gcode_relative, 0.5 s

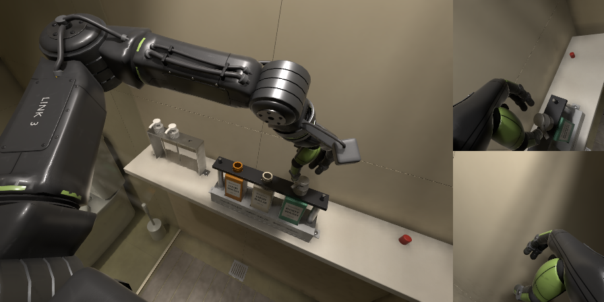R 436 -166 691, 26 5 -96, 95 16 26, 52, tips 15 13 124, 24 81 126, 6 80 125, -10 40 66, -21 39 59. L 418 -1 214, 1 1 -100, -79 61 0, 40, tips 15 -19 124, 24 -74 125, 6 -74 125, -10 -40 66, -22 -39 59. Base. Head 25 44. Camera 97 35 536, 66 30 -69, 42 -91 0

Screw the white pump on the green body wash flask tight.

T1 G91 G1 X-0.1 Y-1.3 Z-0.1 A0.0 B0.0 C0.0 S52.4
T2 G91 G1 X-0.8 Y-1.5 Z-0.2 A-0.2 B0.2 C59.2 S40.1
